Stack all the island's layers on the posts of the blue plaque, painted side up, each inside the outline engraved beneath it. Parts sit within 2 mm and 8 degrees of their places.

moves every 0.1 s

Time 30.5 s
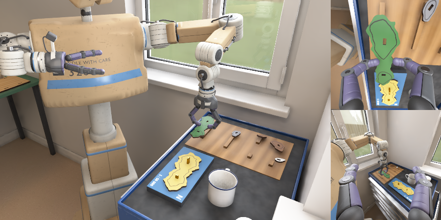C529 R448562441597507525524508403126t500426646i500574647e342594413 L536641468501600501589500455027t500523631i500479631e561551509

L473496447
L474497447
L474500448499499500500
L473502446
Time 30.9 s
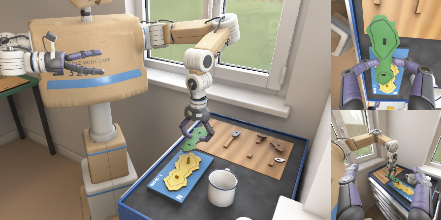C529 R448562441597507525524508403126t500426646i500574647e342594413 L525641446501600501589499455027t500523631i500479631e550548486

L474503447499499499500
L477503452
L481504460498500499500
L488507475
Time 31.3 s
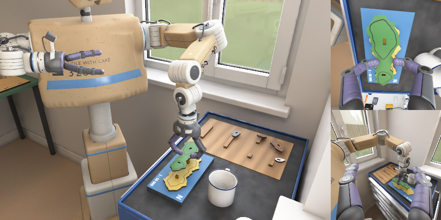C529 R447562441597507525524508403126t500426646i500574647e342594413 L515643425502600500590499456027t500523631i500479631e535551470

L495509488
L499506496
hold
hold
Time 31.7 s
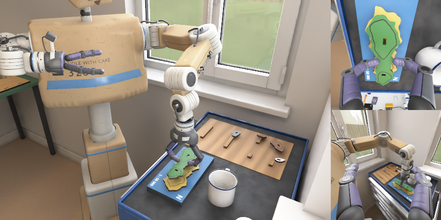C529 R447562441597507525524508403126t500426646i500574647e342594413 L514645421502600499590498456027t500523631i500479631e531553467

hold
hold
hold
L501499503
hold
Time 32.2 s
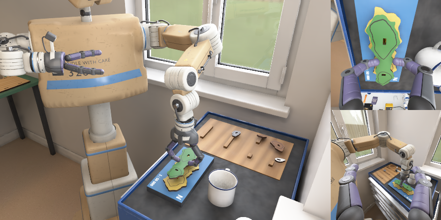C529 R447562441597507525524508403126t500426646i500574647e342594413 L514645421502600499590498456027t500523631i500479631e532553467

hold
L500498502
hold
L500498502500499500500
L500500501
L501503501
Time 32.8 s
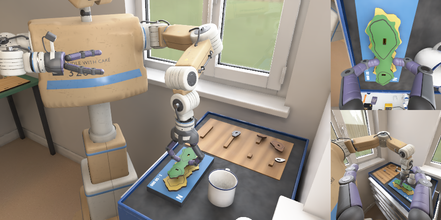C529 R447562441597507525524508403126t500426646i500574647e342594413 L514646421502600499590498457027t500523631i500479631e532553468

L500505501
L500505502
L500506502
L500507502
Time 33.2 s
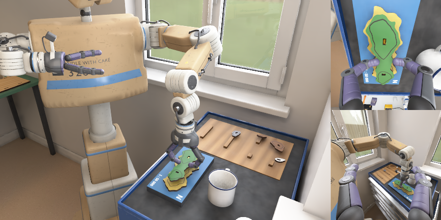C529 R447562441597507525524508403126t500426646i500574647e342594413 L514648421502600499590498457027t500522630i500479631e532555467

L500507502
L500506502
L500506502
L500506501
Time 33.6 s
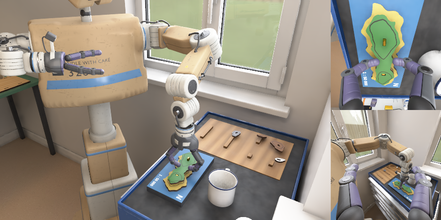C529 R447562441597507525524508403126t500426646i500574647e342594413 L514652422502600499590498457027t500523630i500479631e532557467

L500504501
hold
L500499502
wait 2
Lt500493496i500512495
Lt500501500i500501500
Lt500502500i500498500
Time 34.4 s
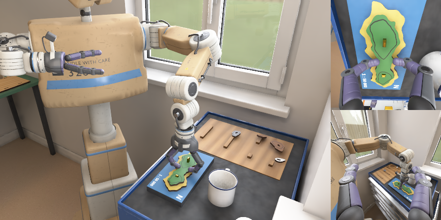C529 R447562441597507525524508403126t500426646i500574647e342594413 L514653422502600499590498457027t500523630i500479631e532558467

Lt500504500i500495500
Lt500505500i500493500
Lt500503500i500496500
hold
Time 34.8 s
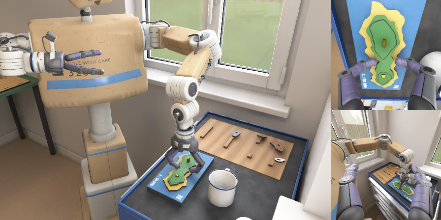C529 R447562441597507525524508403126t500426646i500574647e342594413 L514653422502600499590498457038t500527630i500473631e532558467

Li500500499
L500494501
L500485501
L502476503499497500500
L506471505498492500500e506480507
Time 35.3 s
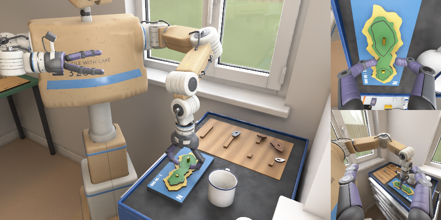C529 R447562441597507525524508403126t500426646i500574647e342594413 L515649421502600499590498457038t500528630i500474631e533555468

L515474507497484500500t500503500i500496500e514484513
L525485511495473501500
L534493514493464503500
L538497516493460504500
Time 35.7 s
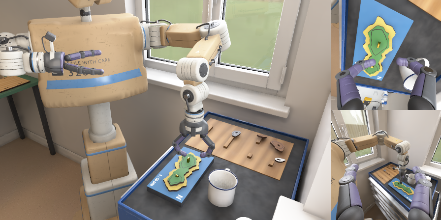C529 R447562441597507525524508403126t500426646i500574647e342594413 L524641425502600492600497492044t500530630i500470631e542552476

L540497517492458504500
L539496517492457505500
L538496517492457507500
L539496517492458508500e520506536
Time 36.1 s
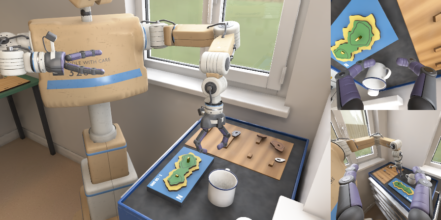C529 R448562441597507525524508403126t500426646i500574647e342594413 L541640431502598482585508552044t500531630i500470631e555555493

L539497516492459509500e517505536
L539497516492458510500
L538498516492458510500
L539498517491459511500
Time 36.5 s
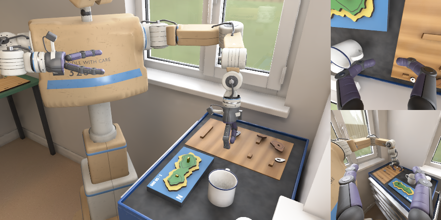C529 R448562441597507525524508403126t500426646i500574647e342594413 L558639438502596472538525589044t500531630i500470631e562558509

L539499516491460513500
L539499517491459515500
L538499516492460515500
L539500516492460516500
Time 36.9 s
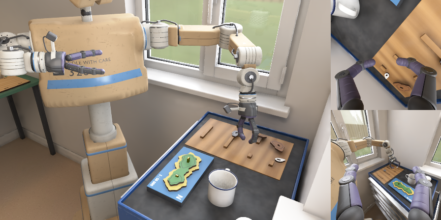C529 R448562441597507525524508403126t500426646i500574647e342594413 L575639444503592462477538590044t500531630i500470631e564562523

L538501516491461517500
L538501516491461518500
L538501516491461519500
L538501516491462520500
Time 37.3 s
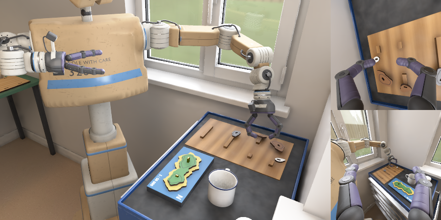C529 R448562441597507525524508403126t500426646i500574647e342594413 L591641450503588452424533556044t500531630i500470631e564565531

L538501516491463521500
L536501515492466520500
L531504513493470518500
L525509510494476515500
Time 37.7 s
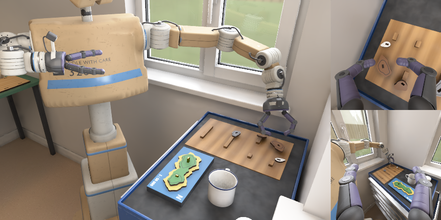C529 R448562441597507525524508403126t500426646i500574647e342594413 L607642456503583444401510509044t500531630i500470631e564567532

L516513507496484511500e499507488
L507515504498492505500
L501512501499497501500
hold
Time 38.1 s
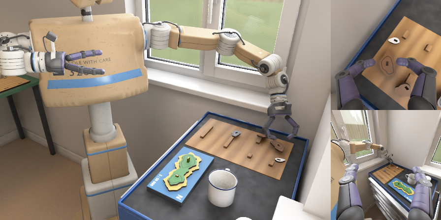C529 R448562441597507525524508403126t500426646i500574647e342594413 L611648458503581441400500494044t500531630i500470631e564570528

hold
hold
L498498501
L498502501
L498508500
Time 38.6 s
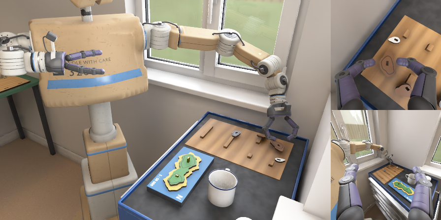C529 R448562441597507525524508403126t500426646i500574647e342594413 L612649458504581441400500494044t500531630i500470631e564570529

L498511500
L498510500
L498508501
L498507501
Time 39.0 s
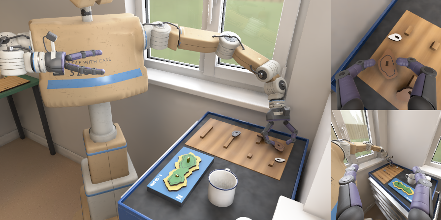C529 R448562441597507525524508403126t500426646i500574647e342594413 L611654457504581441400500494044t500531630i500470631e563573527

L498504501
L498501500
hold
hold
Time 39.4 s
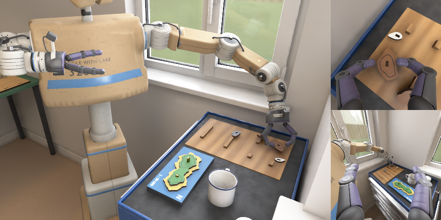C529 R448562441597507525524508403126t500426646i500574647e342594413 L611656457504581441400500494044t500531630i500470631e563574526

L498498501t500492500i500505500
hold
Li500505500
Lt500502500i500501500
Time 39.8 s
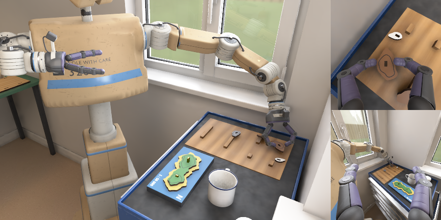C529 R448562441597507525524508403126t500426646i500574647e342594413 L611656457504581441400500494035t500525631i500473631e563574526

Lt500498498i500508497
Lt500492495i500516493
L498498501t500492496i500514494
Lt500490496i500515494
L498496501t500492496i500513495
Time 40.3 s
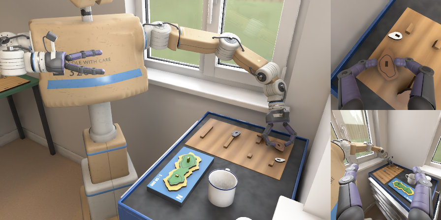C529 R448562441597507525524508403126t500426646i500574647e342594413 L611656457504581441400500494035t500526630i500474630e563574526

L498494501t500494497i500510497
L498490500
L498487501
L498485501i500510496
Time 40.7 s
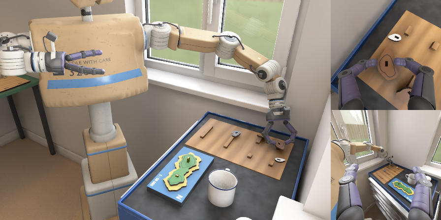C529 R448562441597507525524508403126t500426646i500574647e342594413 L611653457504581441400500494035t500526630i500474631e563572527

L498486501
L499489500
hold
hold
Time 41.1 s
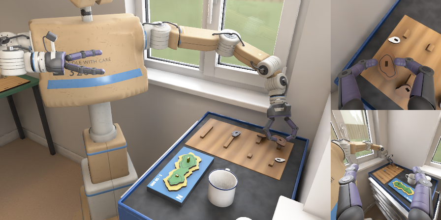C529 R448562441597507525524508403126t500426646i500574647e342594413 L611649457504581441400500494035t500526630i500474631e564571528

L498498501
hold
L497493501
L496485500499501500500
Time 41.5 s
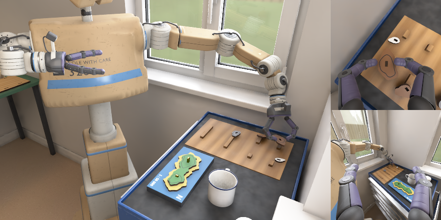C529 R448562441597507525524508403126t500426646i500574647e342594413 L611648457504581441400500494035t500526630i500474631e564570529

L487480497500502500500
L473480493500505500500
L457484489500507500500
L447488486500509500500t500493497i500511495
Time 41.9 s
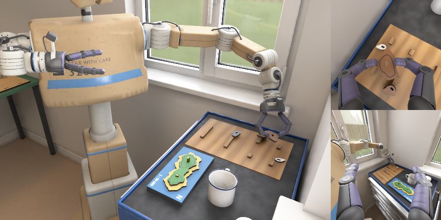C529 R448562441597507525524508403126t500426646i500574647e342594413 L599641454500581441400501501035t500526630i500474631e564567535

L442493484500510500500t500492496i500513494
L439494482500511501500t500490495i500515493
L441495483500511501500t500492496i500513494
L441497484500511501500t500493497i500512495e502498493
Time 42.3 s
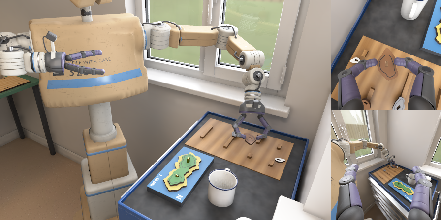C529 R448562441597507525524508403126t500426646i500574647e342594413 L574640446491581442401500516035t500526630i500474631e563566538

L441498484500511501500t500492496i500513494
L441498483500511500500t500494497i500510496
L439500482500511500500
L440500483500510500500
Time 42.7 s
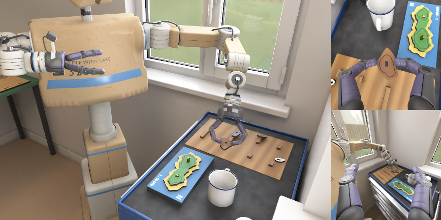C529 R448562441597507525524508403126t500426646i500574647e342594413 L549640439482581444405500531035t500526630i500474631e564567532

L440501483500510501500
L442502483500510501500
L444503484500510500500e496520469
L452502487500509500500e493529473
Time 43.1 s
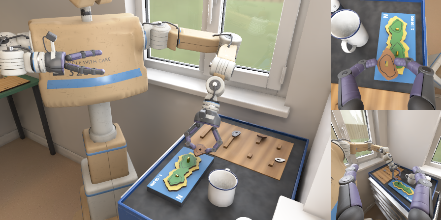C529 R448562441597507525524508403126t500426646i500574647e342594413 L526641431474581448410500544035t500526630i500474631e563572520

L463504491500506500500e492527478
L478507495500504500500e494517485
L489507498
hold
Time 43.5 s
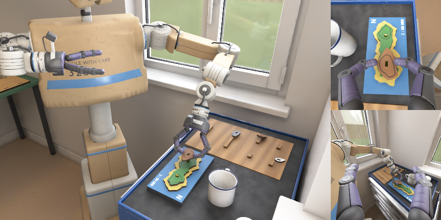C529 R448562441597507525524508403126t500426646i500574647e342594413 L518644429472581449413500549035t500526630i500474631e561580514

hold
hold
L500501500
L500504500
L500506500
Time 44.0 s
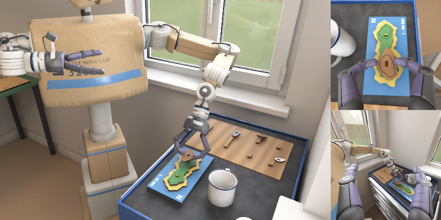C529 R448562441597507525524508403126t500426646i500574647e342594413 L518645429472581449413500549035t500526630i500474631e561580514

L500505501
L499506501
L499509501
L499509501
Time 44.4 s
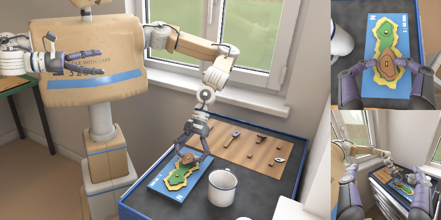C529 R448562441597507525524508403126t500426646i500574647e342594413 L518648429472581449413500549035t500526630i500474631e560582514

L499506501
L499502501
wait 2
Lt500497499i500505498
Lt500500501i500501500
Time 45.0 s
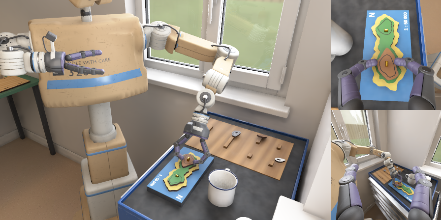C529 R448562441597507525524508403126t500426646i500574647e342594413 L518651429472581449413500549035t500526631i500474631e560583514

Lt500502500i500498500
Lt500505500i500495500
hold
Li500497500
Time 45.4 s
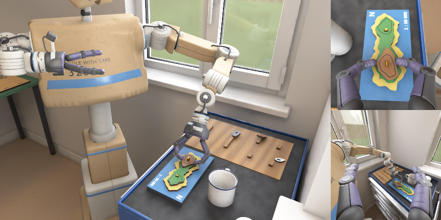C529 R448562441597507525524508403126t500426646i500574647e342594413 L518651429472581449413500549043t500530631i500471631e560583514

hold
hold
L499493500t500500499
L499484501
L505477504500502498500t500501500i500502499
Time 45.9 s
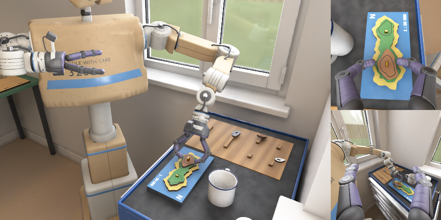C529 R448562441597507525524508403126t500426646i500574647e342594413 L518648429472581449413500549045t500531630i500470631e560582514

L515475510500505496500t500499500i500501500
L529480518499510493500i500501500
L542488526498515490500
L552492530497519488500t500499500
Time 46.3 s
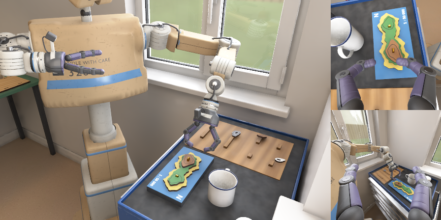C529 R448562441597507525524508403126t500426646i500574647e342594413 L527641434473583451418507557043t500530630i500471630e563575522

L554494531498520488500
L554495532498520488500
L555496533498520488500
L554497533498520488500
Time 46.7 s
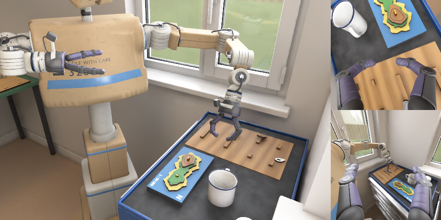C529 R448562441597507525524508403126t500426646i500574647e342594413 L553639449474586456444524579042t500530630i500471630e564569533

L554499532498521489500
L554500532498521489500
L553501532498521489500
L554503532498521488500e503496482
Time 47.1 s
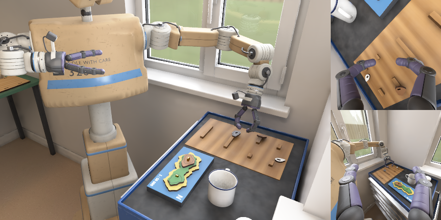C529 R448562441597507525524508403126t500426646i500574647e342594413 L577640463475588460474533591042t500530630i500471630e564568534

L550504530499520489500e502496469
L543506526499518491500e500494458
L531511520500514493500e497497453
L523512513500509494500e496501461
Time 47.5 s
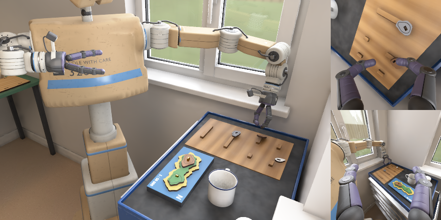C529 R448562441597507525524508403126t500426646i500574647e342594413 L595643474475590464500537593042t500530630i500471630e564566520

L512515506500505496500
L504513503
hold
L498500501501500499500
